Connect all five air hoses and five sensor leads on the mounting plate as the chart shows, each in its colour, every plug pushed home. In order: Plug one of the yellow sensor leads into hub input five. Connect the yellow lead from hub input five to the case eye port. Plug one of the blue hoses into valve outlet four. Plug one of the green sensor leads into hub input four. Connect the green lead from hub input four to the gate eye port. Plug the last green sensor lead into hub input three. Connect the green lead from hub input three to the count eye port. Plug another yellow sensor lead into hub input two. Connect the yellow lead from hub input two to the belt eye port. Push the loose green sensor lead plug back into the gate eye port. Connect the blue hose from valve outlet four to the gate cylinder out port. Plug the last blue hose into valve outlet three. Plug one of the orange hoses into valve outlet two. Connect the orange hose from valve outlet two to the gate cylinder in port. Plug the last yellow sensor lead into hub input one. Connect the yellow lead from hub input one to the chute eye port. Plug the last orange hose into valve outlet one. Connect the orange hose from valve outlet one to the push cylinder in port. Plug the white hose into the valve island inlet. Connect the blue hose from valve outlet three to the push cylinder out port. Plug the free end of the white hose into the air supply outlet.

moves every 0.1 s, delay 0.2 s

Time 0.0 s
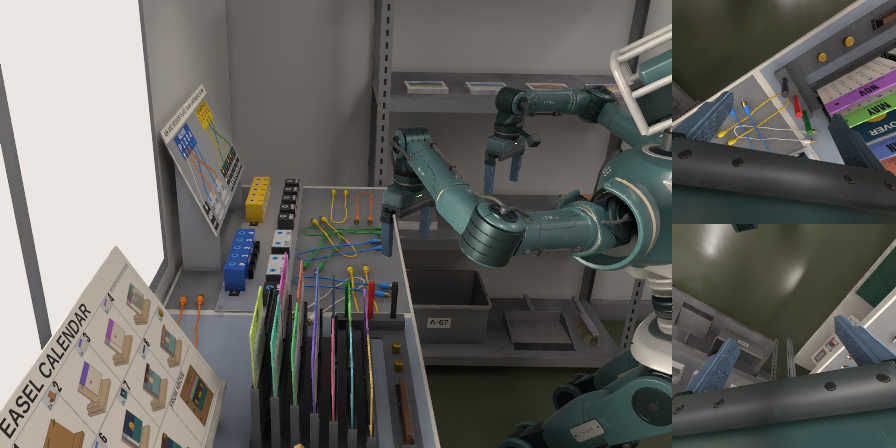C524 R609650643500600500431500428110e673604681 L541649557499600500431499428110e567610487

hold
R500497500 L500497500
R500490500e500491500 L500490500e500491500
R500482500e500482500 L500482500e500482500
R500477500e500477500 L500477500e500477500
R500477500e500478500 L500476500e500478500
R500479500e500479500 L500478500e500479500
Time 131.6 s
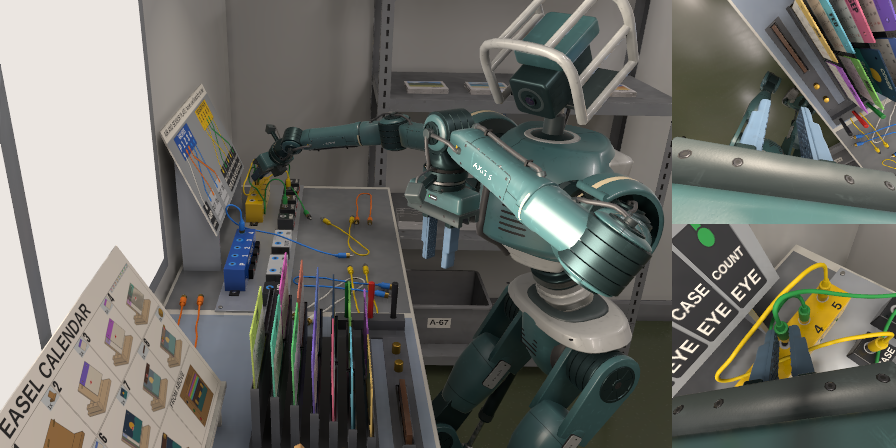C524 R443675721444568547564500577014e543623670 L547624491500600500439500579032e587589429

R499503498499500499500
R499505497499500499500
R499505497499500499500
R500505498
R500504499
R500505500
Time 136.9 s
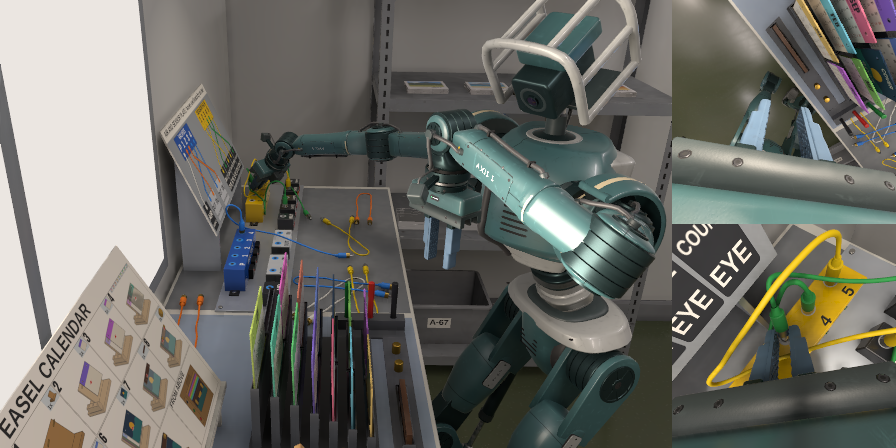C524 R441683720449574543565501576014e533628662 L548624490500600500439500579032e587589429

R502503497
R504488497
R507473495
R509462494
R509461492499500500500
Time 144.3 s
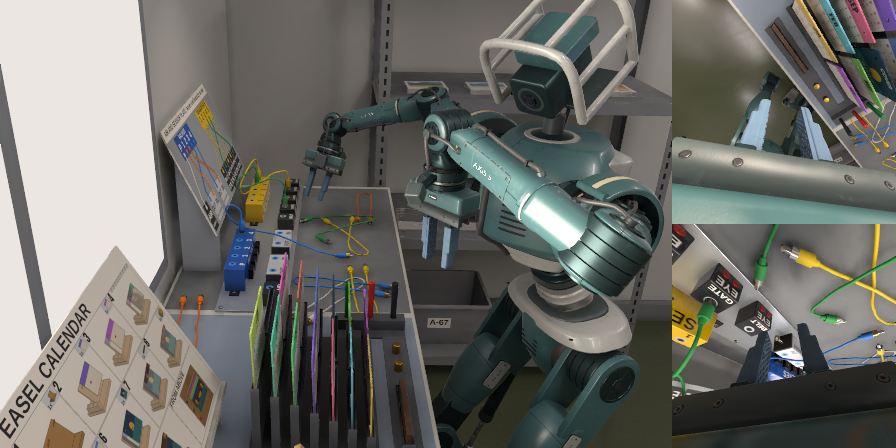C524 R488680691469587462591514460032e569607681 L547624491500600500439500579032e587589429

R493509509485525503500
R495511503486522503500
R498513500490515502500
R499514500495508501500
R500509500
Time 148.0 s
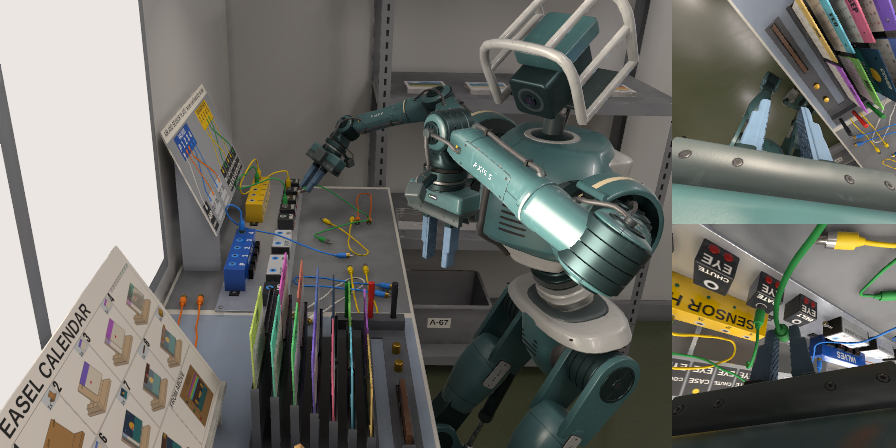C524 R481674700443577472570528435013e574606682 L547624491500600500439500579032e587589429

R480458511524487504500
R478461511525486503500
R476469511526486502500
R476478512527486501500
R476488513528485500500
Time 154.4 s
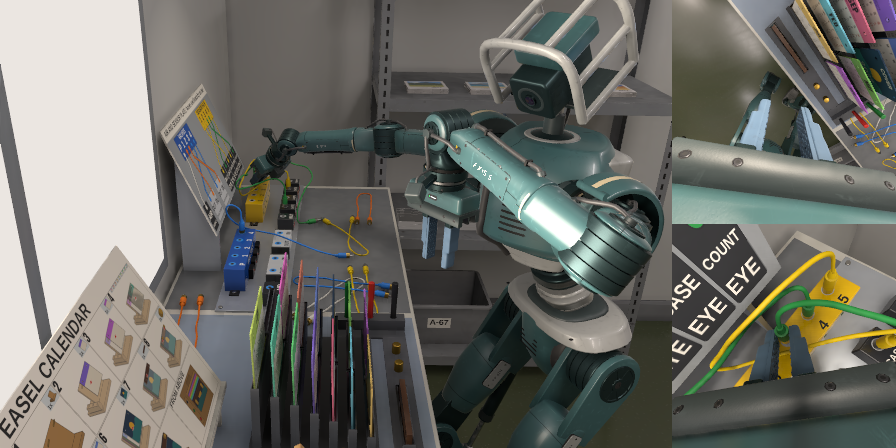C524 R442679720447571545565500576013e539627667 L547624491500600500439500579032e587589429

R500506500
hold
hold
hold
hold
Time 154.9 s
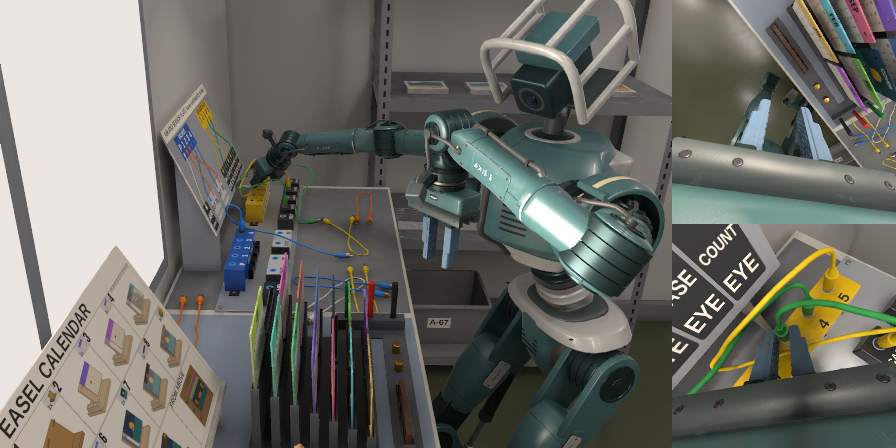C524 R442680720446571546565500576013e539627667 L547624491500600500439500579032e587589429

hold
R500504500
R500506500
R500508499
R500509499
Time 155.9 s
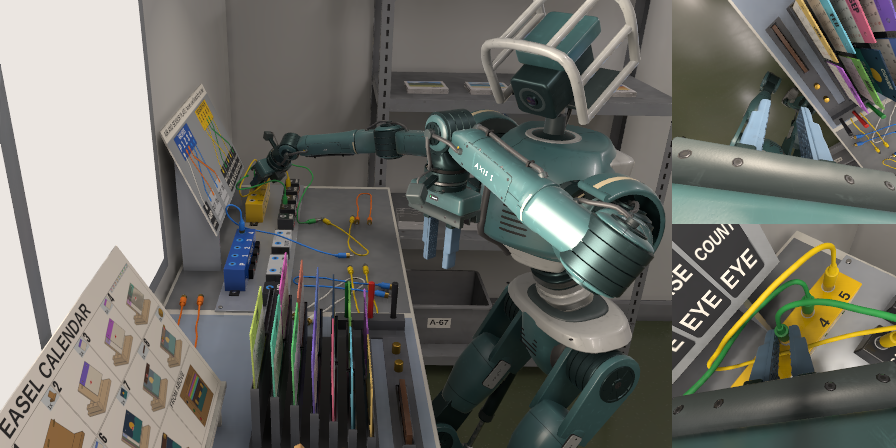C524 R442681720446570546565500576014e540628667 L547624490500600500439500579032e587589429

R501516499
R501518499
hold
hold
R501516499
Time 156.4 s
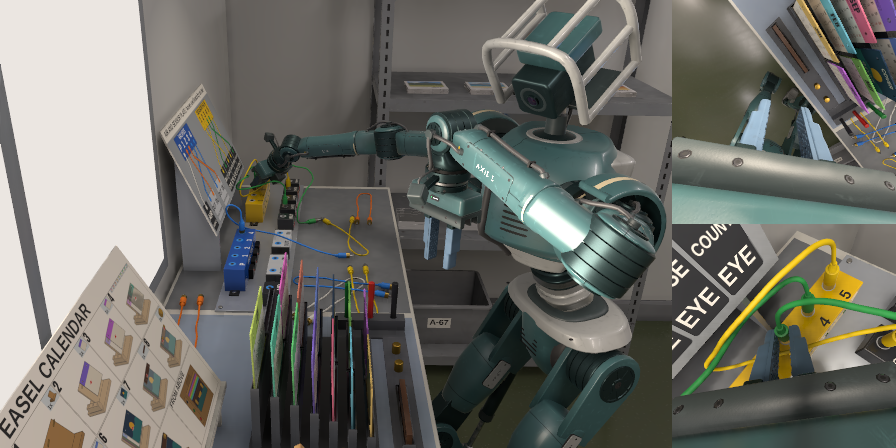C524 R442681720444569546565501576013e540628667 L548624490500600500439500579032e587589429

R501509499
R501501499
R501499499
R501499499499500498513
hold
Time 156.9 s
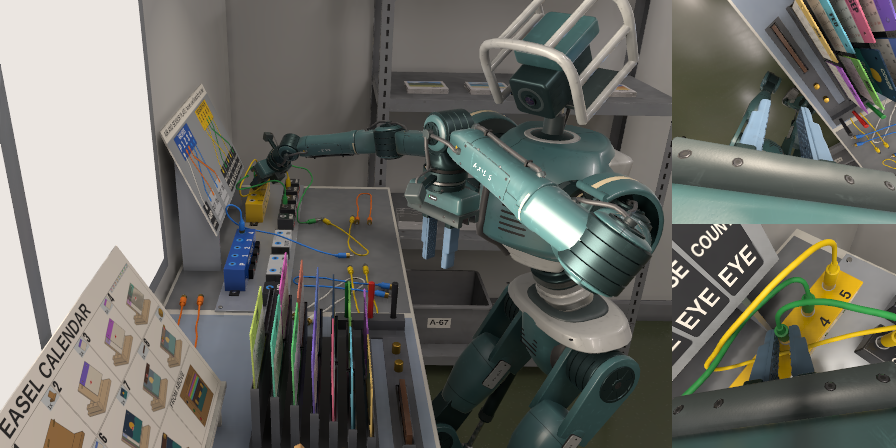C524 R442681720446571546565500576013e540628667 L547624491500600500439500579032e587589429

hold
hold
hold
hold
R501498500
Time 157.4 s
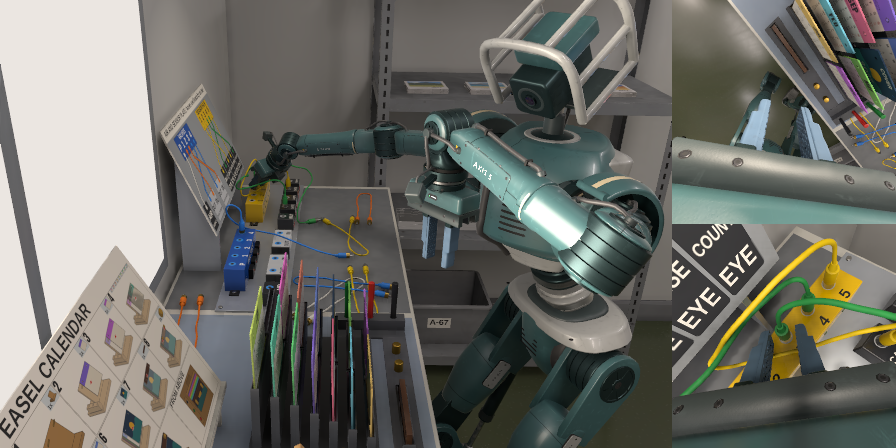C524 R442681720447572545565500576026e540627667 L547624491500600500439500579032e587589429

R503492497
R508485495
R518475492500500501500
R528468490501500501500
R541468492
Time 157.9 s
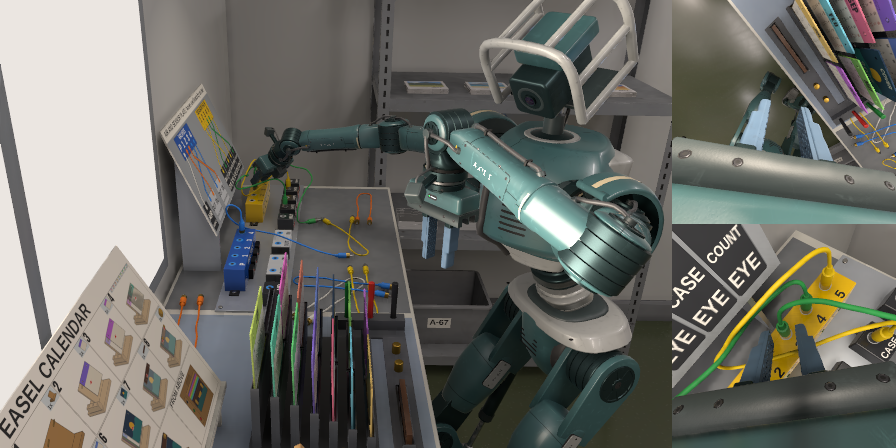C524 R445676718447572545565500576026e543625670 L547624491500600500439500579032e587589429

R551472495500500500505
R555475497
R556477497e548452502
R553479498e546460497
R548482499500499500500
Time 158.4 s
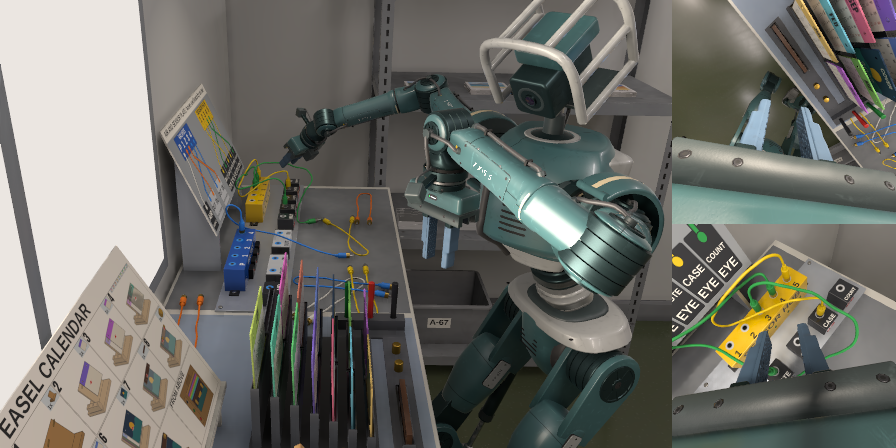C524 R470661715447571546565499576031e567599679 L547624491500600500439500579032e587589429

R537486499
R524490499
R511496500
hold
hold
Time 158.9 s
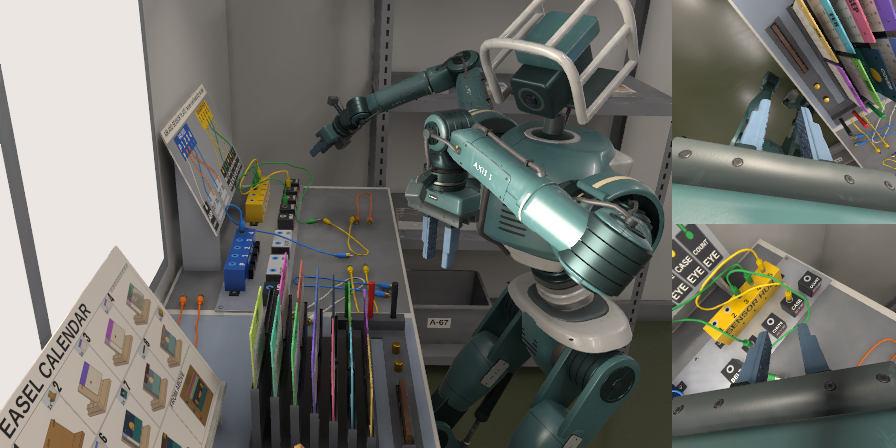C524 R490653714446571546565500576031e586583677 L547624491500600500439500579032e587589429

R500500500
hold
B498496504
B496490510
B492484518
B490478524
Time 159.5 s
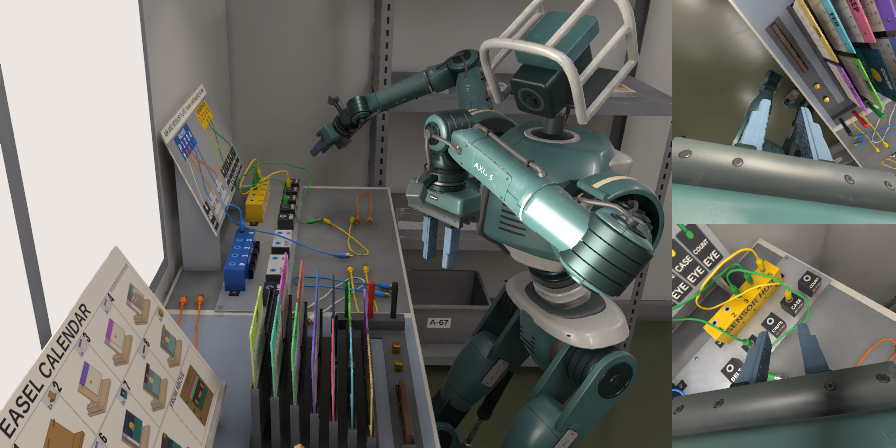C524 R490653714446571545564500577031e587583677 L548624491500600500438500578032e588589430

B487472529
B486469533
B485467536
B485466537
B485466536
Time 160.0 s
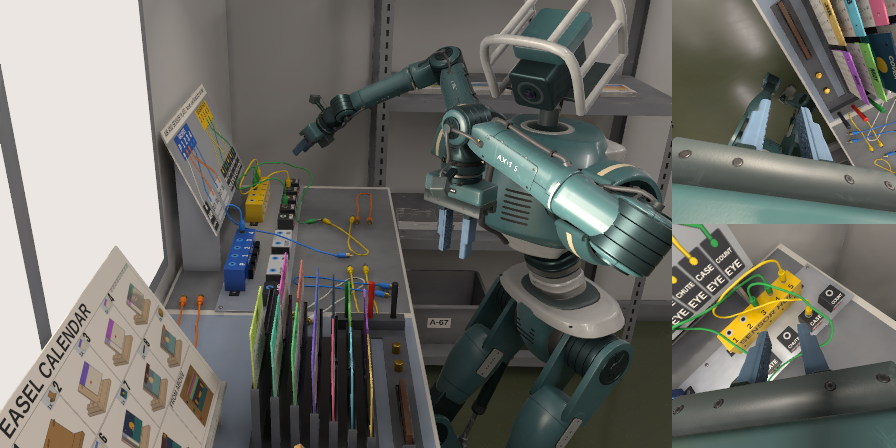C524 R475654716442571539556500583031e577583688 L556624500500600500430500571032e601589442

B486468534
B488471531
B490476525
B492482520
B494489513
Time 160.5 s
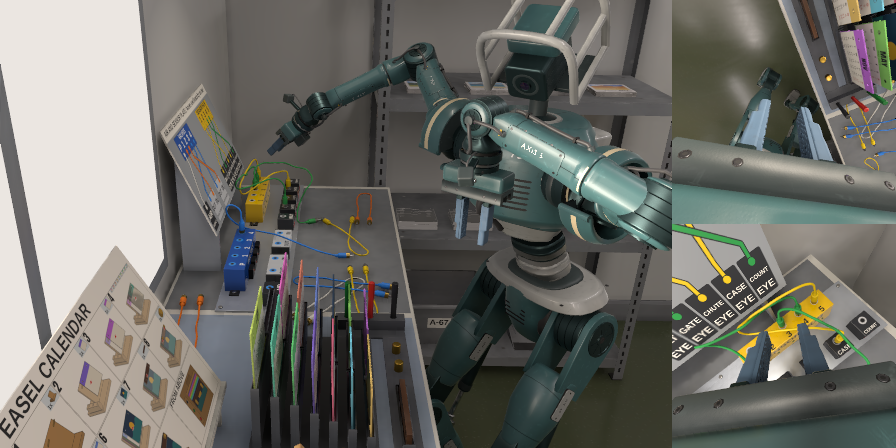C524 R457654716437571531545500590031e560583701 L565624512500600500422500562032e617589460

hold
hold
hold
hold
hold
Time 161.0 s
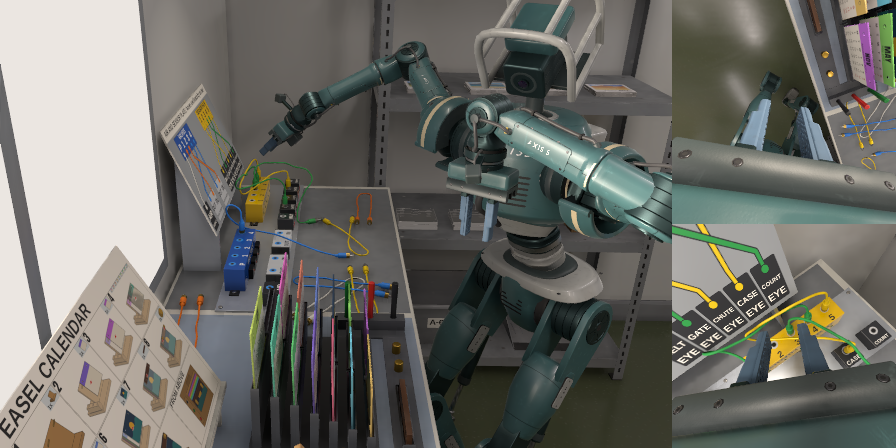C524 R452653715436571529542500591031e555583705 L567624515500600500420500559032e622589466

R501501500501499497500
R503502499503497492500
R510506494504493485500
R519511490505490479500
R528515485505488475500
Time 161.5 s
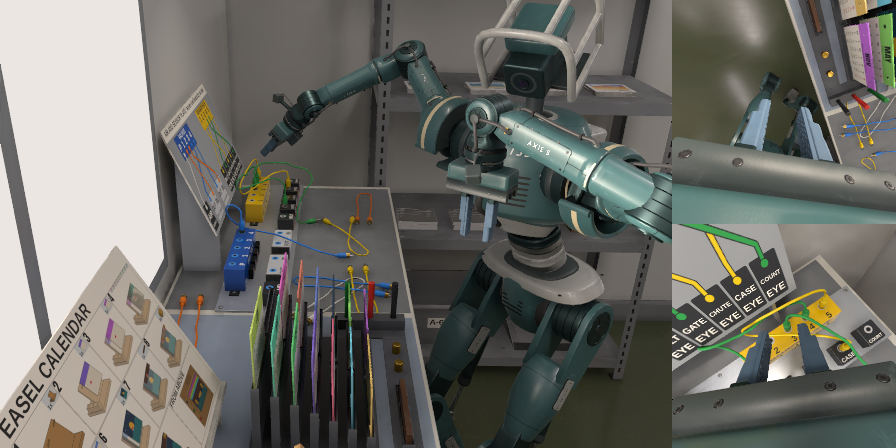C524 R453654714441575530538494592031e554582704 L567624515500600500420500559032e622589466

R535520482504486474500
R537524481503485474500
R537528481502485474500
R535532481500485474500
R534534482498485475500
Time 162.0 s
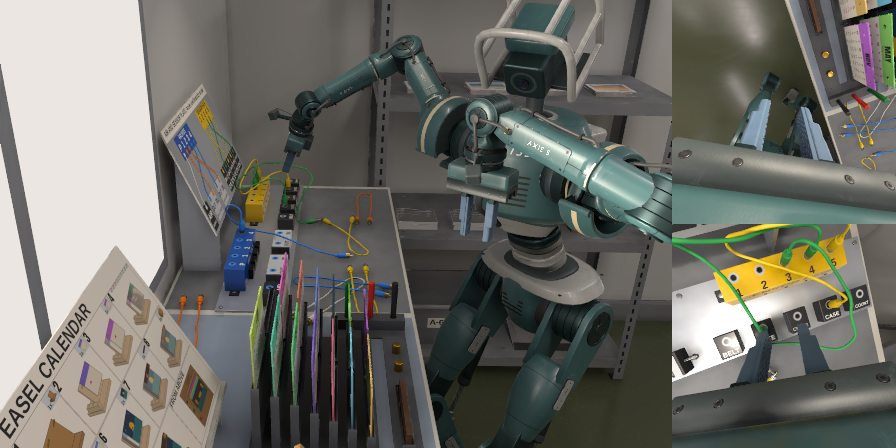C524 R471664706474593526507475597031e551578702 L567624515500600500420500559032e622589466

R530533484496484475500
R526529488495483475500
R517524492494484476500
R510520496493486478500
R504518498494491485500
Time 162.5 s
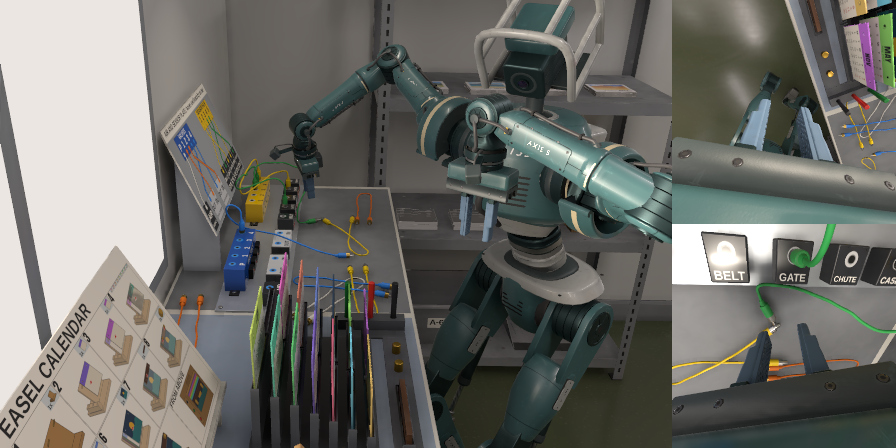C524 R487681698512597519467486593031e542585701 L567624515500600500420500560032e622589466

R502515499497495493500
R501509500499498497500
hold
hold
hold
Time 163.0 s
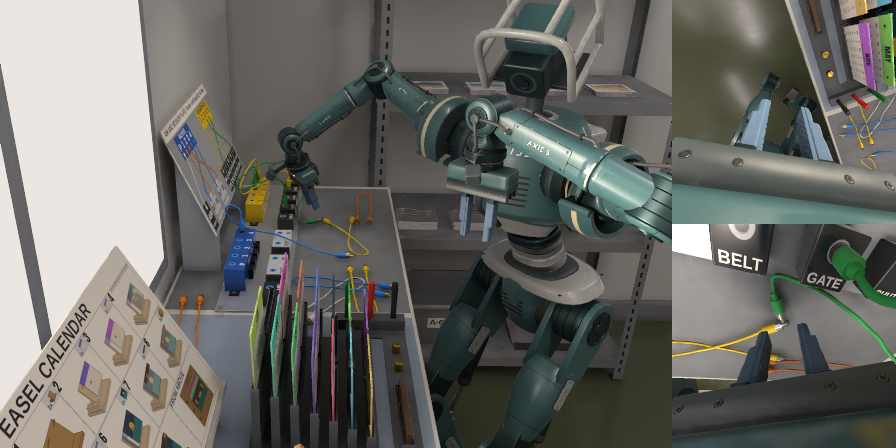C524 R489688697529595515454500589031e534595701 L567624515500600500420500559032e622589466

R499503499
R498507497
R497513497
R497518497501499501500
R498520498
R500520499
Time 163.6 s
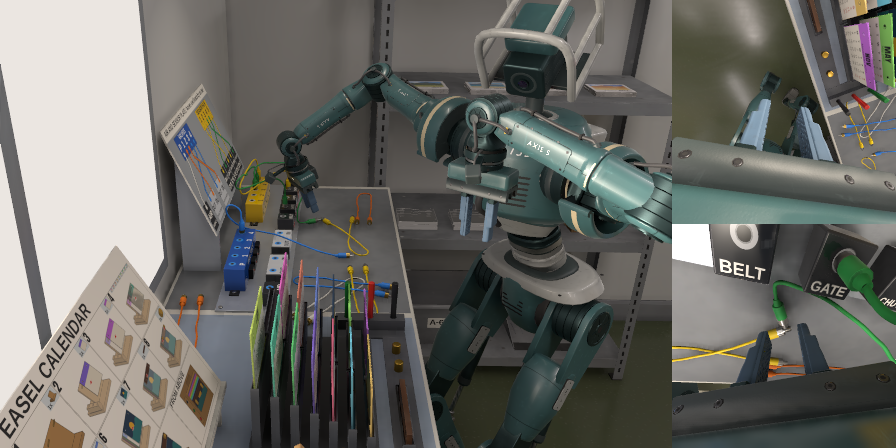C524 R488691696529595515454500589031e533597701 L567624515500600500420500559032e622589466

R500516501
R500510501
R500505500
hold
hold
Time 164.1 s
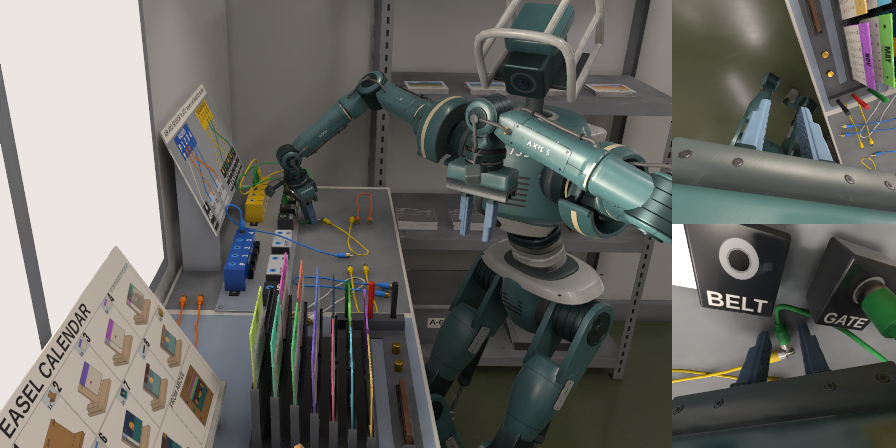C524 R488700696528595516453499588031e530603700 L567624515500600500420500559032e622589466

R500499500500500500475
hold
hold
hold
hold
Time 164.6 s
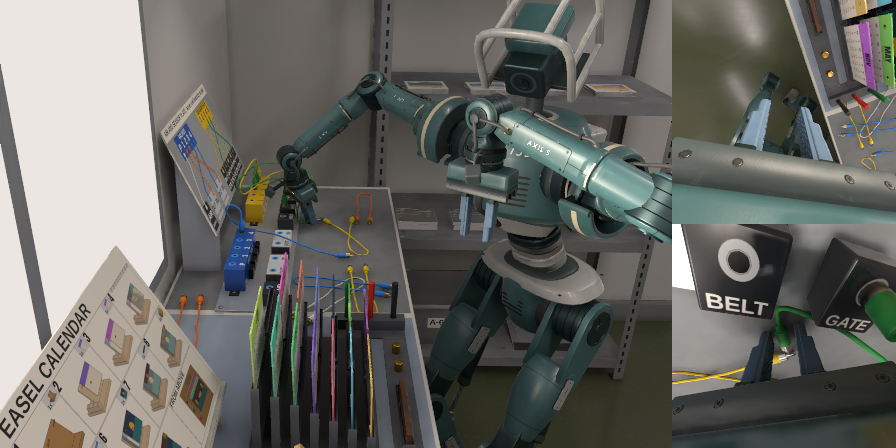C524 R488701696528595516453499588021e530603700 L567624515500600500420500559032e622589466

hold
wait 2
R500491500
R500481501500501501500
R500475505503503508500
R502473512506506515500e524464504
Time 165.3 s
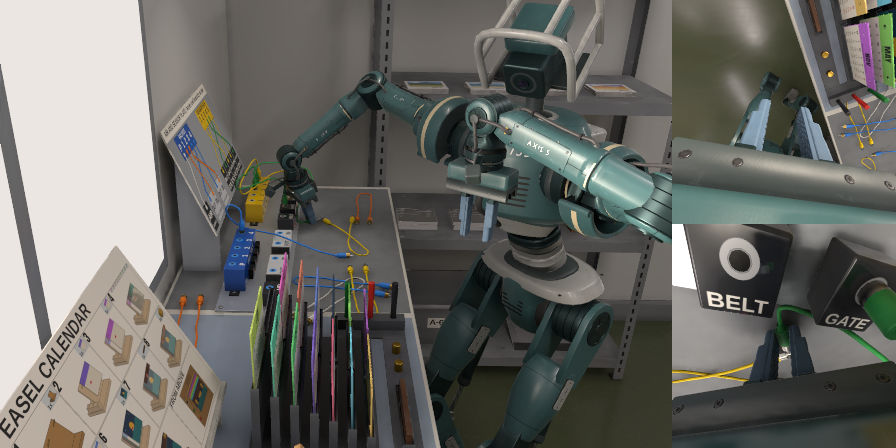C524 R488699696528595516453499588014e531602700 L567624515500600500420500559032e622589466

R509476528507508519500e532459503
R516481543507509521500e537458501
R520484551505508520500
R522485553504507518500
R522486554504507517500
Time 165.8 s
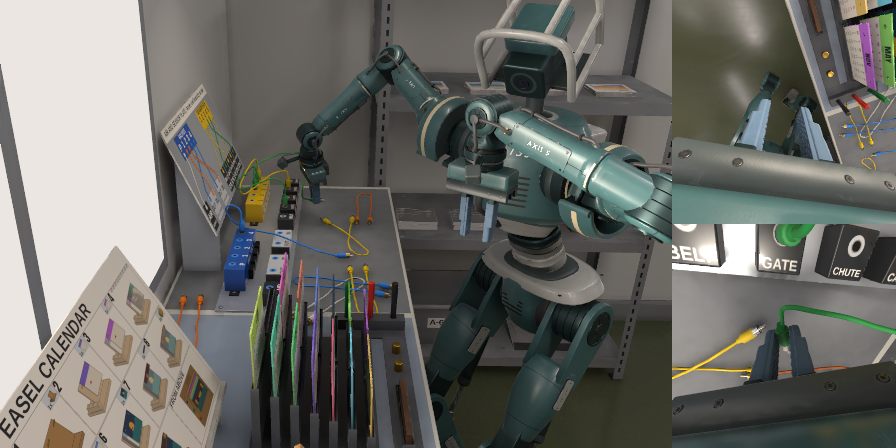C524 R491687708504597523467479592014e544583701 L567624515500600500420500559032e622589466

R521487554503507517500
R517486555502507520500e537497504
R510485554502507522500e538505507
R498485548501509526500e531512508
R484486539500509528500e515514507
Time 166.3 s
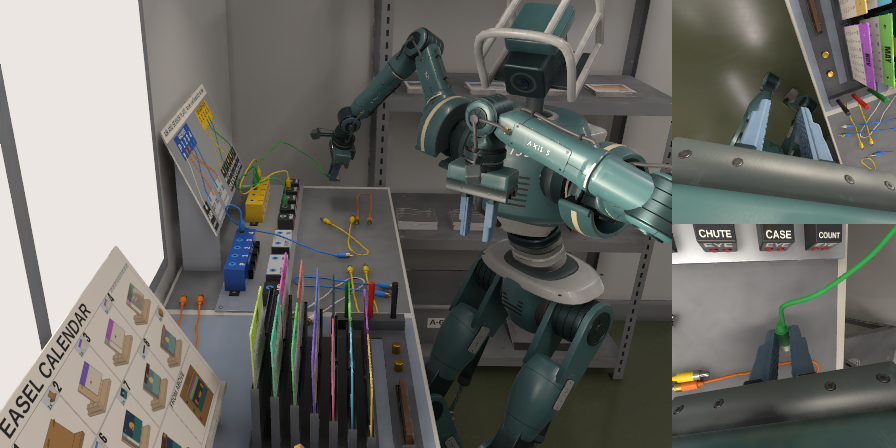C524 R502679737474592530490467594014e564574702 L567624515500600500420500559032e622589466

R472490524499507526500e479500499
R466493511498505523500e457494495
R463495506497505522500e462503498
R460497504495505526500
R459502503494505530500
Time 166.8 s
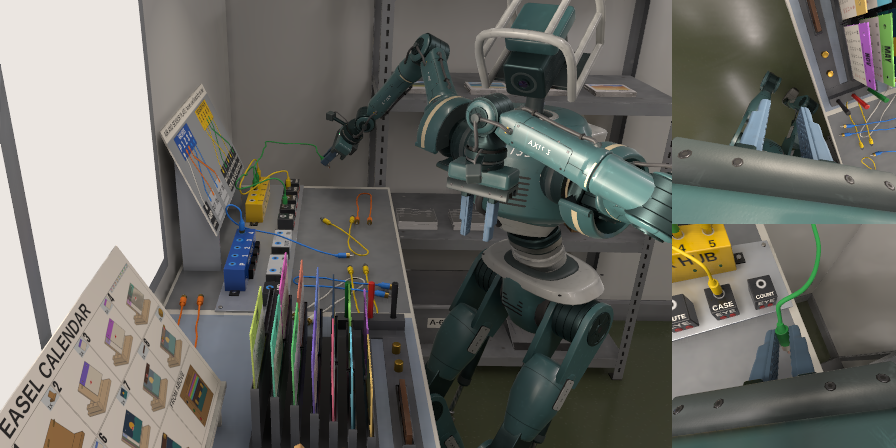C524 R493673754439572535519471594014e563577703 L567624515500600500420500559032e622589466

R467511503493503532500e485542512
R475519503493502529500e478547509
R477519504496501517500
R477514505
R481508505
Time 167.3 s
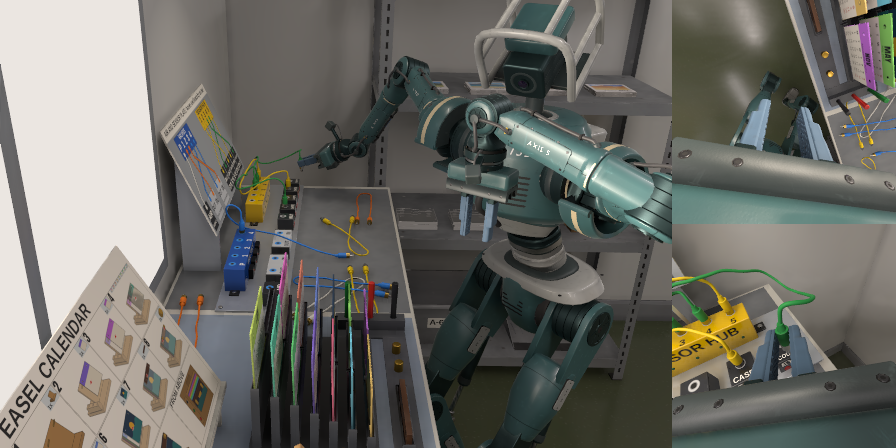C524 R474677756413536534535497594014e553595708 L567624515500600500420500560032e622589466

R488503505500500500500
R494501503
hold
hold
hold
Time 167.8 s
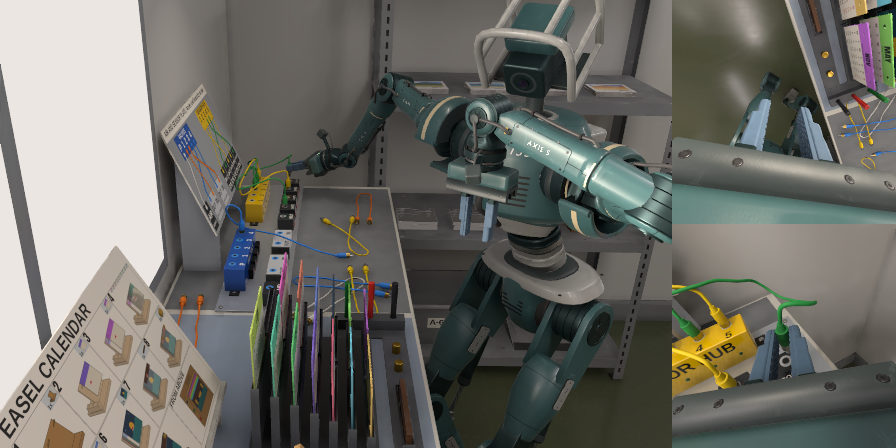C524 R466681759411532533535500594014e545603707 L567624515500600500420500559032e622589466

hold
hold
R501501500
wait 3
R500501499
R500502497
R500503496
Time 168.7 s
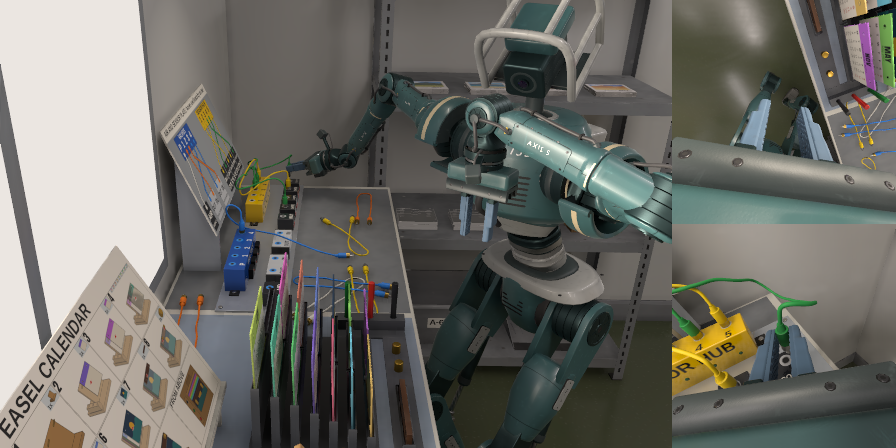C524 R466681759411532533535500594014e545603707 L567624515500600500420500559032e622589466

R500502497500500499500
R500503497
R500503498
R500504499
R500504500
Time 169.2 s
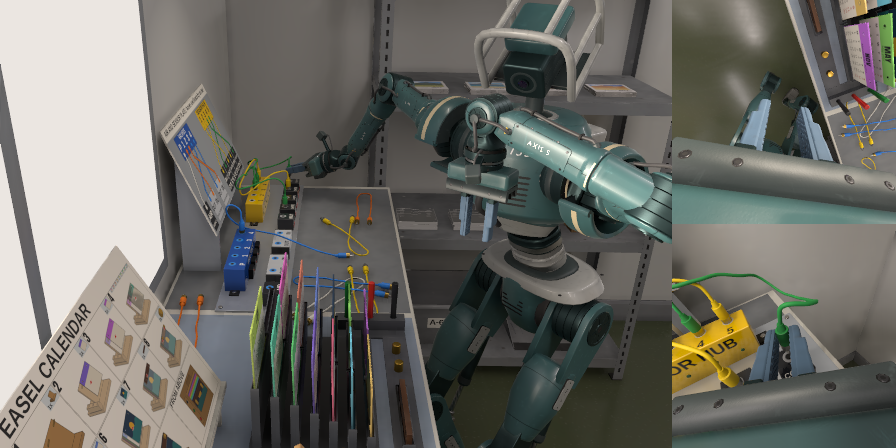C524 R466682757412533534535500594014e545603707 L567624515500600500420500559032e622589466

R500504500
R500505500
R500505500
R499507500
R499508500499500499500
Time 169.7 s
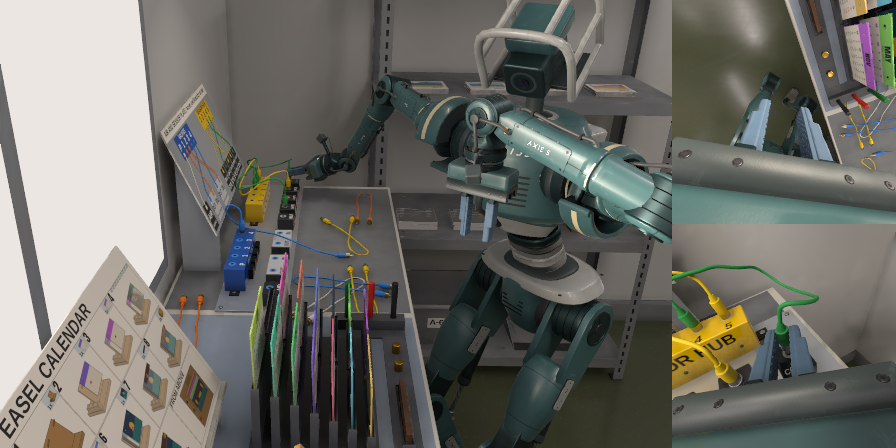C524 R466684757412532533535500594014e543605707 L567624515500600500420500559032e622589466

R499509500e491503496
R499509499e487504495
R499511499
R499513499
R499514499
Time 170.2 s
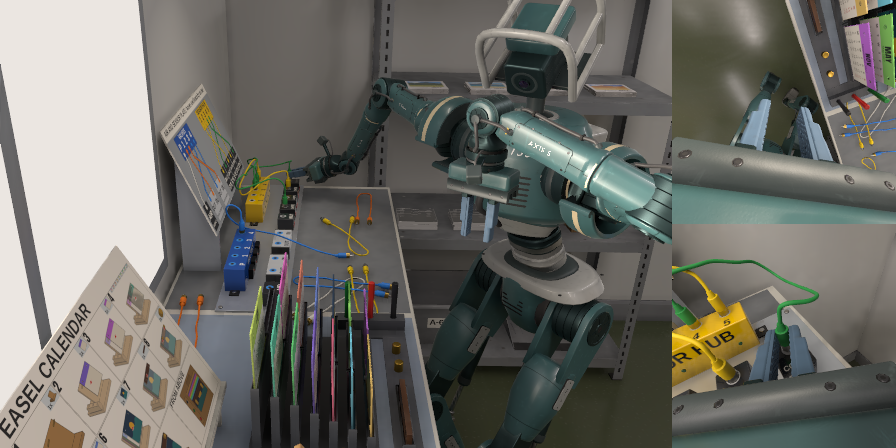C524 R466686757411532534535500594014e540606705 L567624515500600500420500559032e622589466

R499513499e490507496
R499515498e488506494
R499517498
R499520498
hold
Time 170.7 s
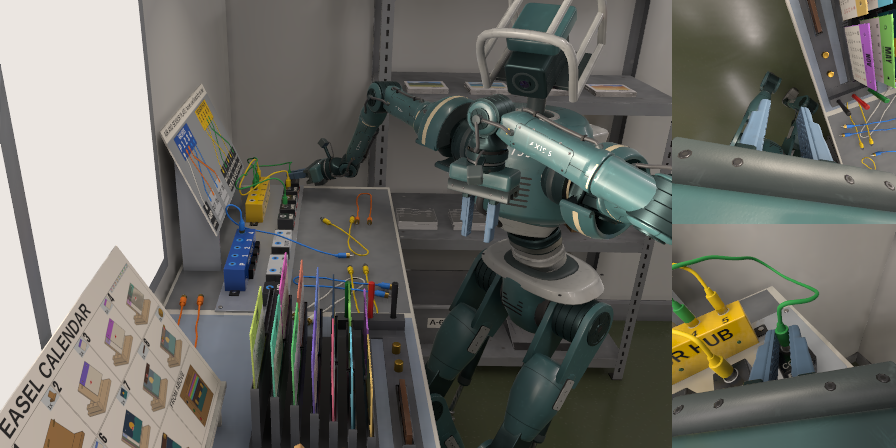C524 R467687757411530534536500593014e536608704 L567624514500600500420500559032e622589466

hold
hold
R500509499
R501502500e504489501
R501500499e502490500
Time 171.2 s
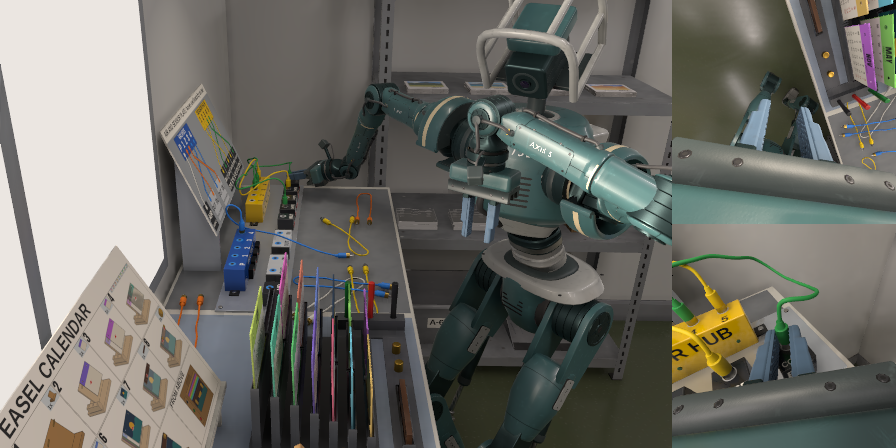C524 R467687757410529534535500593014e535609703 L567624514500600500420500559032e622589466

R501500499500500498513
hold
R501499500
hold
hold
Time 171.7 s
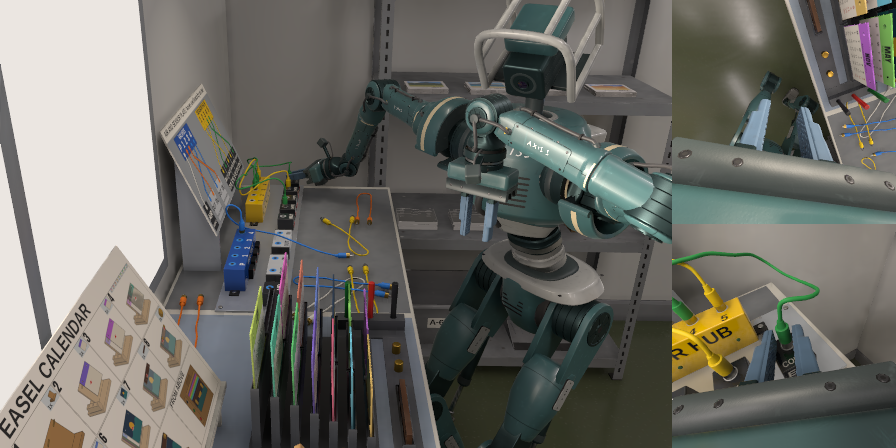C524 R467687757412533534535500594024e536606704 L567624515500600500420500559032e622589466

hold
R502500500
R509498499
R519496497
R533492495
R543489494498500500500
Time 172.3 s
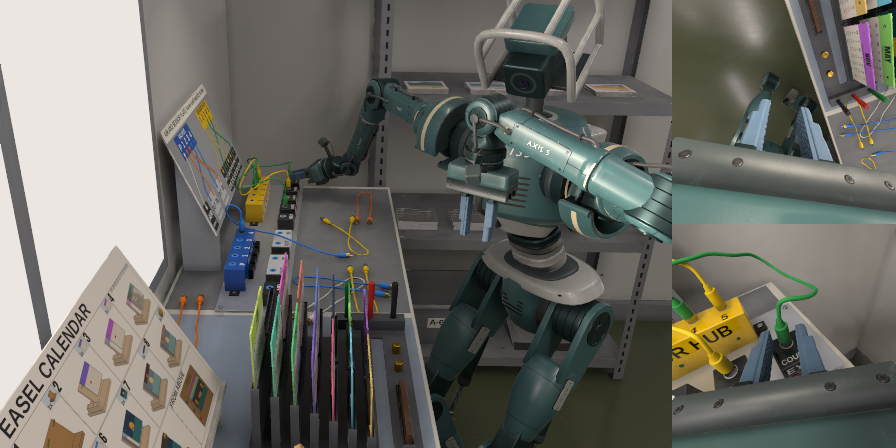C524 R468687757412533534535500594027e537605704 L567624515500600500420500559032e622589466

R545488494490504502500
R541489493482509503505
R530492490475513504500
R521493485471516506500
R513494481470517507500
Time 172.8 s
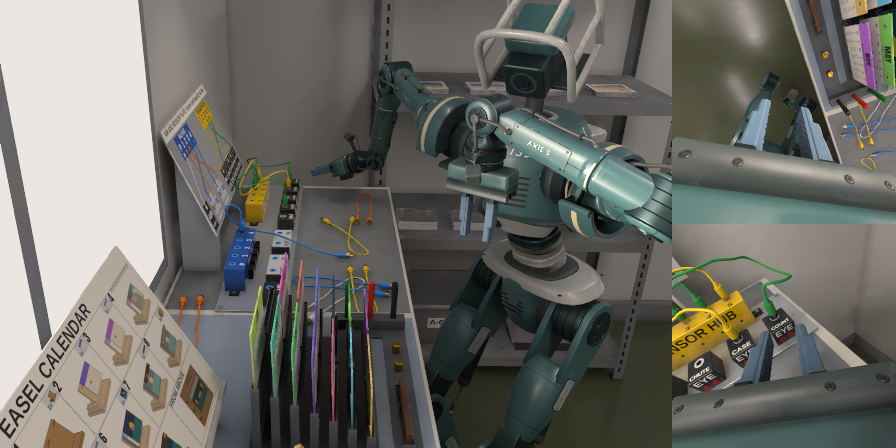C524 R490681754413536535542513590029e546593705 L567624515500600500420500559032e622589466

R508494478470518507500
R505494475471518507500
R503494472472519507500
R501495471473520507500
R499495470473520508500
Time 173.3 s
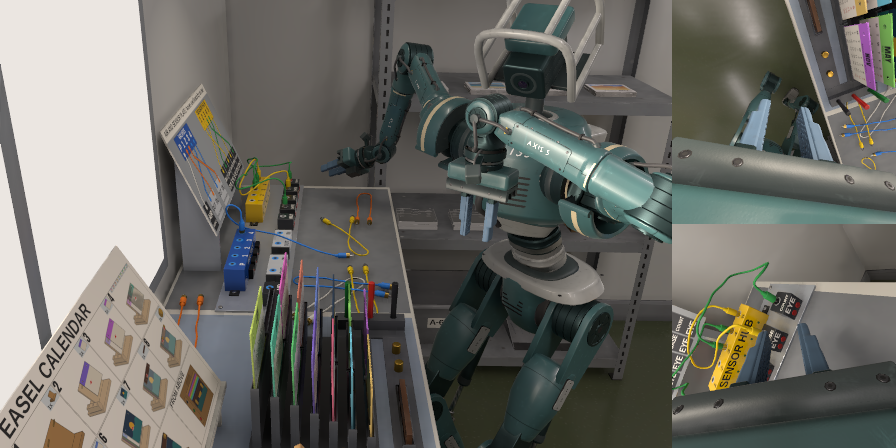C524 R497678743421546540561560551032e557581704 L567624515500600500420500559032e622589466

R499497470474521508500
R499498471474522508500
R499499471475522509500
R499500472476523509500
R499501472477524509500
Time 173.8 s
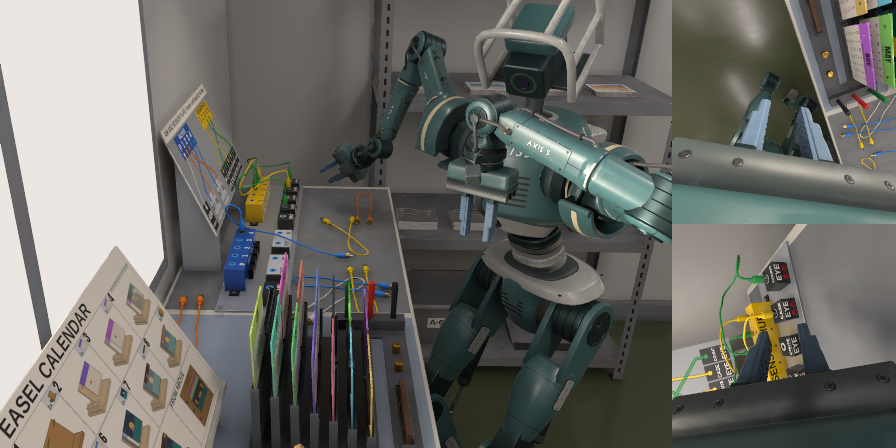C524 R497675727431557544559580489032e564575702 L567624515500600500420500559032e622589466

R499502472477524509500
R500503472478525510500
R500504473479526510500
R499505475480526510500
R500505477480526510500
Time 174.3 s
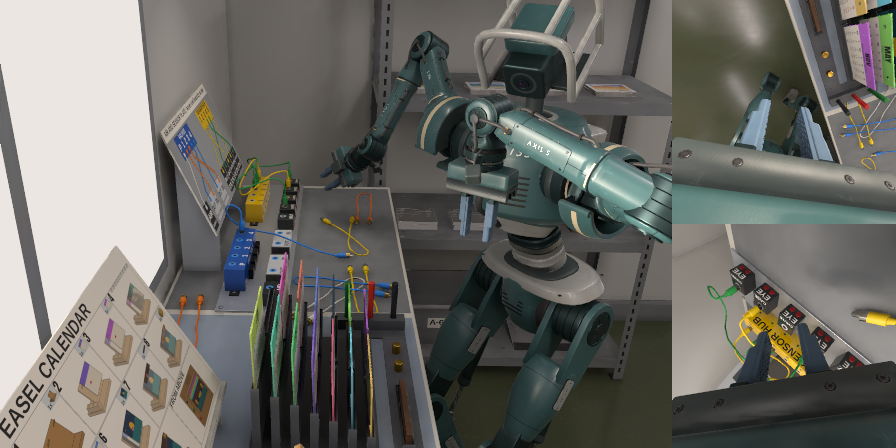C524 R497676711441565547526571434032e565576703 L567624515500600500420500560032e622589466

R501505480480528510500
R500505483482528510500
R500507487483528510500
R501507490483529511500
R502507495484530511500
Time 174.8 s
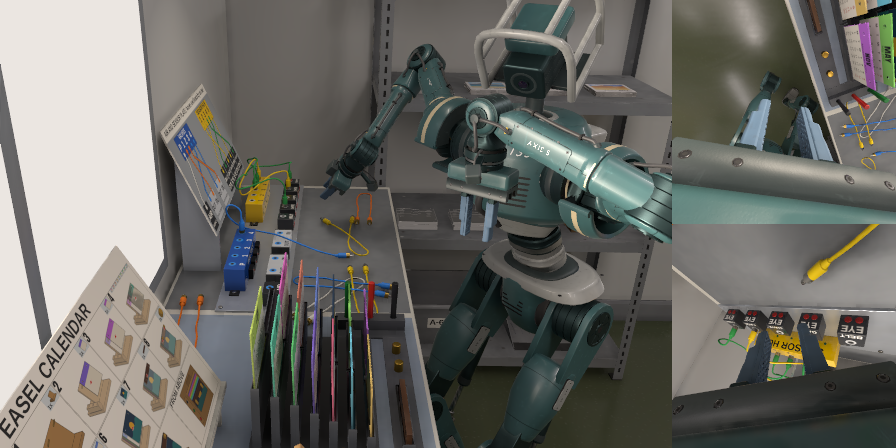C524 R497679699453573549474542413032e564586707 L567624515500600500420500559032e622589466

R502508498485530510500
R501509500487528510500
R501510500489525509500
R501512500493518506500
R501513500497509503500
